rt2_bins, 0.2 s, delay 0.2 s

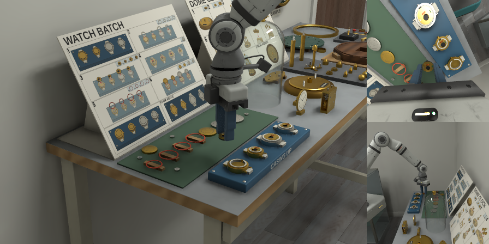R 447 372 70, -1 -1 -100, -97 25 0, 29. Camera -326 1073 565, 73 -55 -41, -61 -80 -1

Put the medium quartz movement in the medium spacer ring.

0 109 136 126 129 129 161 204
